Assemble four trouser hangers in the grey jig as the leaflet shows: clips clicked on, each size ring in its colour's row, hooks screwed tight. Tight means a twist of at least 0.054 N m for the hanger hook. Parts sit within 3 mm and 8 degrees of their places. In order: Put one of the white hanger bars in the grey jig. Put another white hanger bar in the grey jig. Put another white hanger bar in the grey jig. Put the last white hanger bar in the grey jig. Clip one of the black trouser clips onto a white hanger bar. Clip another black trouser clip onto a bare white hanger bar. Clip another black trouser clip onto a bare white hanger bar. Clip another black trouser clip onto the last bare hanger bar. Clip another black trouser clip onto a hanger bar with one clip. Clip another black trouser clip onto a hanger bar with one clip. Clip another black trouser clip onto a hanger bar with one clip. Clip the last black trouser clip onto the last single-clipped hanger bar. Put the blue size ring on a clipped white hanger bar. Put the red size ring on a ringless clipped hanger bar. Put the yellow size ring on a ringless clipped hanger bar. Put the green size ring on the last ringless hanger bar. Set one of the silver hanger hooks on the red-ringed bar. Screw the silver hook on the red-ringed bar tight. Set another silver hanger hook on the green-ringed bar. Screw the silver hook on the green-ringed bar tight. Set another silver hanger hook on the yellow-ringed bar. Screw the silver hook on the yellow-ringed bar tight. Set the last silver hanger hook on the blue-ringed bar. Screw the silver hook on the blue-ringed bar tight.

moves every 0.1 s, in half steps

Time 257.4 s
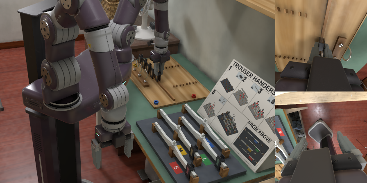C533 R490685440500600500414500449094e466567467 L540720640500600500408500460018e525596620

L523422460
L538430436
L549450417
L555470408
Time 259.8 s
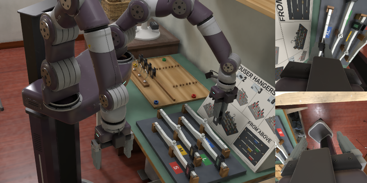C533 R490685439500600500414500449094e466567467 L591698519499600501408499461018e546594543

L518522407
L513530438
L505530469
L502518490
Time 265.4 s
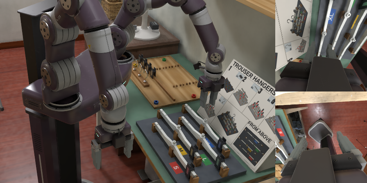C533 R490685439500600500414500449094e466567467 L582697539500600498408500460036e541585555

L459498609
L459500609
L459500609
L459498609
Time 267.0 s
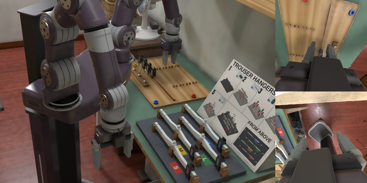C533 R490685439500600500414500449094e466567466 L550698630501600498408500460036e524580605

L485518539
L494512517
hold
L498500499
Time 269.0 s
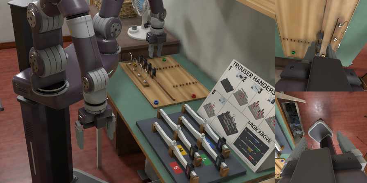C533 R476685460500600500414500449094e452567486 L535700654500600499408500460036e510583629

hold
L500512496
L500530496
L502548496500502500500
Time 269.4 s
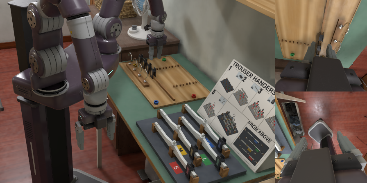C533 R476685459500600500414500449094e452567486 L535705653500600499408500460036e511585630

L501556498
L499546497
L498528499503500499500
L498512499
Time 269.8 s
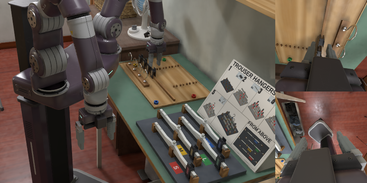C533 R476685459500600500414500449094e452567486 L535713653500600499408500461036e515592633

hold
hold
hold
L497512501
L495524502
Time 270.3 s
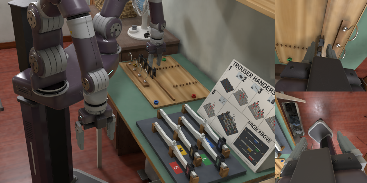C533 R476685459500600500414500449094e452567486 L535715653500600500408500461036e515593634

L495530502
L497528501
L498524499
L498516499
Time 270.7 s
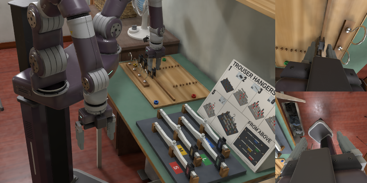C533 R476685459500600500414500449094e452567486 L535721653500600500408500461036e517598636

L498508499
L498504499
hold
hold
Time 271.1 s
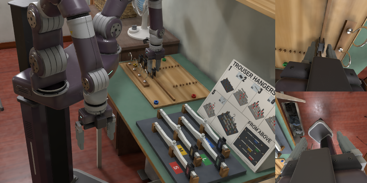C533 R476685459500600500414500449094e452567486 L535723653500600500408500461036e518600637

L500498500500498500464
hold
hold
hold
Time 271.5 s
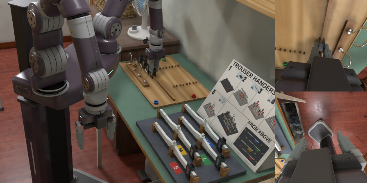C533 R476685459500600500414500449094e452567486 L535723653500600500408500460018e518600637

hold
hold
hold
L499498497
L497496497
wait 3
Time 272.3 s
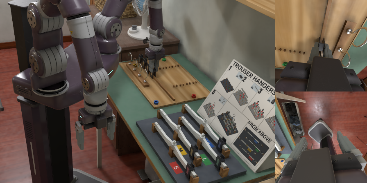C533 R476685459500600500414500449094e452567486 L535722653500600500408500460018e518599637

L498480499
L498456495
L498432475
L499422449
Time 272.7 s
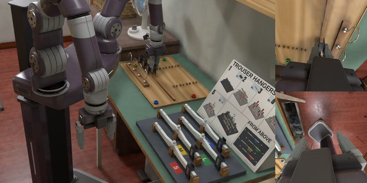C533 R476685460500600500414500449094e452567486 L535714651500600500408500460018e515592633

L498432422
L499452401497502501500
L499472390
L499486385
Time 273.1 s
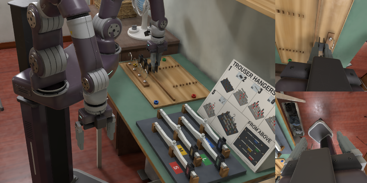C533 R476685459500600500414500449094e452567486 L535703632500600501408500460018e513581618

L499492385
L500496384
L500496384
L498496383
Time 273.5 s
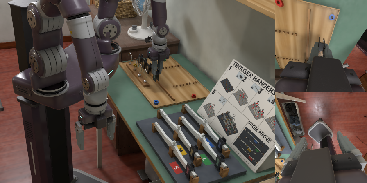C533 R476685459500600500414500449094e452567487 L535702608500600501408500460018e514578603

L498498383
L498498383
L497496385
L497496385
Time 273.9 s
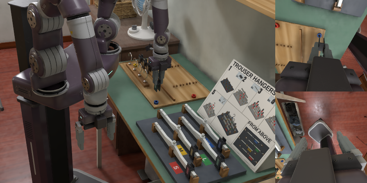C533 R476685459500600500414500449094e452567487 L534702584500600501408501460018e514577587

L498496383
L498496383
L497496385
L497496385
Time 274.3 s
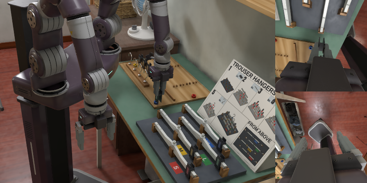C533 R476685459500600500414500449094e452567487 L534701560500600501408501460018e512578572

L497496385
L498498387
L499500390
L498506398
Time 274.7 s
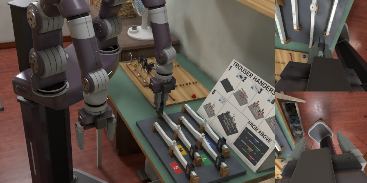C533 R476685459500600500414500449094e452567487 L534701536500600501408500461018e510582559

L498514427
L499518458
L498514484
hold
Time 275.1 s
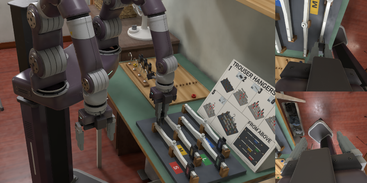C533 R476685459500600500414500449094e452567487 L533704525500600500408500461018e511586552

hold
hold
hold
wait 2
L498498504
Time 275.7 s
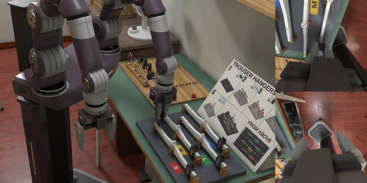C533 R476685459500600500414500449094e452567486 L533704525500600500408500461018e511586552

hold
hold
hold
L501508503
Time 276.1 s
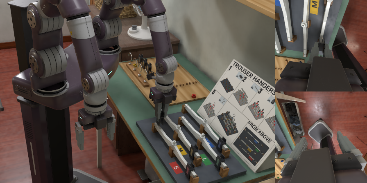C533 R476685459500600500414500449094e452567486 L533704526500600500408500461018e511586552

L501518503
L499518502
L499516502
L497520501
